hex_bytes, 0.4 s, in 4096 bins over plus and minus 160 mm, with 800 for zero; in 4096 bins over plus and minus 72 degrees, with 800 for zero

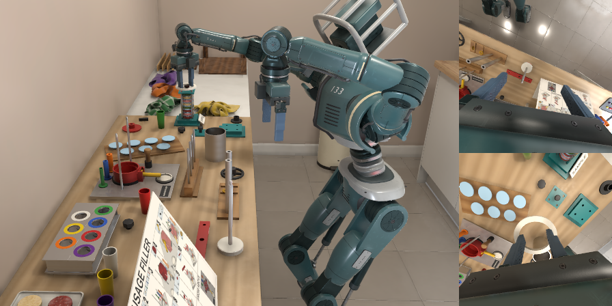R -173 565 1810, 1 100 0, 71 -1 71, 43. L 109 437 1061, 0 100 0, 17 0 -99, 110. Base. Camera 826, 0 43 90, 100 -1 0

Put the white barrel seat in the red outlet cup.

7FC8027FC80080080093580080080080080080000081C6D9884
